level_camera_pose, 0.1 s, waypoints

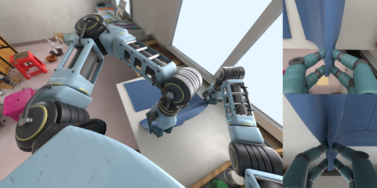R 418 475 327, 22 97 9, -39 0 92, 1, tips 19 -6 132, 19 11 132, -19 11 131, -19 -7 132. L 56 370 128, -13 99 -6, 40 0 -92, 1, tips 18 7 129, 19 -10 129, -19 -12 129, -19 6 130. Base. Head 35 52. Camera 560, 0 79 62, 100 0 0
R605619332522597509461500592001t500500500i500500500m500500500r500500500 L514592282487599494540500408001t500500500i500500500m500500500r500500500 B500500500 E500500

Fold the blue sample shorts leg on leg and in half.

R604619332521597509461500592000t500526484i500463475m500465476r500537473 L514593282487599494539499408000t500482489i500530481m500530481r500470478 B530562478 E499500
